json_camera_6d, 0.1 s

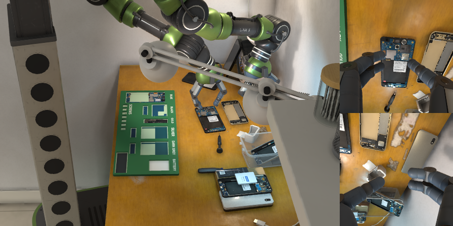R 291 -47 1687, 15 82 55, 87 -38 32, 36, tips 0 -27 130, 12 26 130, -12 26 131. L 128 -34 1772, -1 81 58, 98 -11 16, 40, tips 0 29 146, 12 -28 147, -12 -28 147. Base. Camera 1054, 0 -81 -58
{"right": {"position": [0.291, -0.047, 1.687], "rotation": [-0.471, -0.431, 0.770, 0.869, -0.379, 0.319], "gripper": 0.036, "thumb": [0.000, -0.027, 0.130], "index": [0.012, 0.026, 0.130], "middle": [-0.012, 0.026, 0.131]}, "left": {"position": [0.128, -0.034, 1.772], "rotation": [-0.193, -0.573, 0.796, 0.981, -0.107, 0.162], "gripper": 0.040, "thumb": [0.000, 0.029, 0.146], "index": [0.012, -0.028, 0.147], "middle": [-0.012, -0.028, 0.147]}, "base": [0.000, 0.000, 0.000]}

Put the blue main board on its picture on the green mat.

{"right": {"position": [0.291, -0.047, 1.688], "rotation": [-0.471, -0.432, 0.769, 0.869, -0.379, 0.319], "gripper": 0.037, "thumb": [0.000, -0.027, 0.129], "index": [0.012, 0.026, 0.130], "middle": [-0.012, 0.026, 0.131]}, "left": {"position": [0.128, -0.020, 1.782], "rotation": [-0.194, -0.567, 0.800, 0.981, -0.105, 0.163], "gripper": 0.040, "thumb": [0.000, 0.029, 0.146], "index": [0.012, -0.028, 0.147], "middle": [-0.012, -0.028, 0.147]}, "base": [0.000, 0.000, 0.000]}
